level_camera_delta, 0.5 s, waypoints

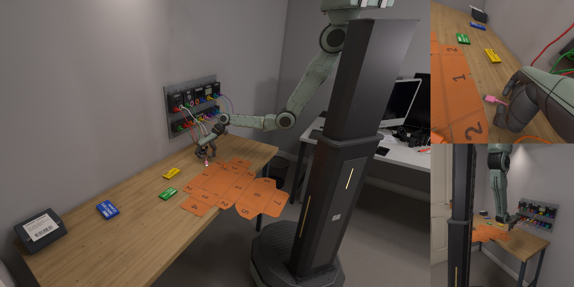R -58 664 1117, 3 98 -17, -99 1 -11, 12, tips 22 34 129, 23 79 131, 8 52 89, -14 49 80. Base. Camera 689, 0 45 89, 100 0 0

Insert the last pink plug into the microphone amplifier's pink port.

R501517479504498501499t500500500i500500500m500500500r500500500 B500500500
